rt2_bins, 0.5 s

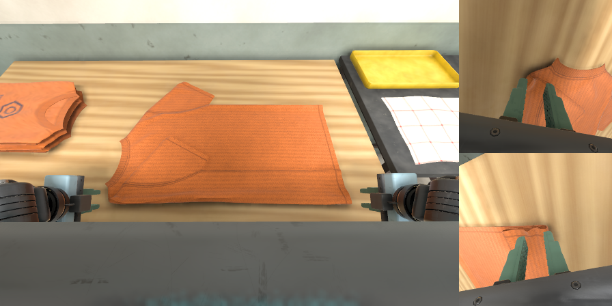R 331 -338 75, 41 0 -91, -91 0 -41, 24. L 329 333 73, 42 1 -91, 91 0 42, 24. Base. Head 0 57. Camera 142 0 573, 54 0 -84, 0 -100 0

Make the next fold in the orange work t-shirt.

0 144 125 162 128 175 128 175 143 131 162 128 174 128 172 128 128 128 128 128
